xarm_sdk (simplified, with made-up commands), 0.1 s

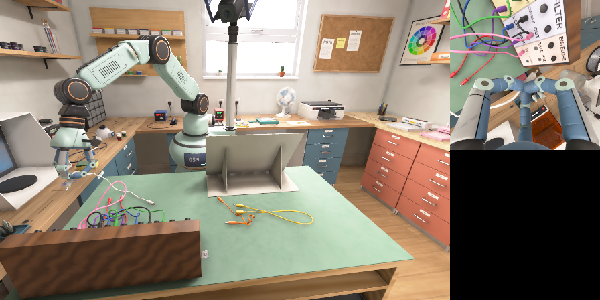R 574 -360 1036, 33 -9 -94, 55 -79 27, 1, tips 0 -9 133, 5 3 130, -8 6 133. Base. Camera 1140 12 1339, -92 13 -38, 13 99 1
arm.set_servo_cartesian([573.5, -360.2, 1035.7, 164.0, -12.2, 38.1])
arm.set_gripper_position(9)
arm.move_thumb(0.0, -9.5, 133.0)
arm.move_index(5.5, 3.4, 130.4)
arm.move_middle(-8.2, 6.1, 133.3)
base.move(0.0, 0.0, 0.0)

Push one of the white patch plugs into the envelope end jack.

arm.set_servo_cartesian([602.5, -376.2, 1001.6, 162.1, -5.4, 41.9])
arm.set_gripper_position(0)
arm.move_thumb(0.0, -3.4, 129.0)
arm.move_index(2.5, 1.4, 128.4)
arm.move_middle(-1.3, 1.1, 128.3)
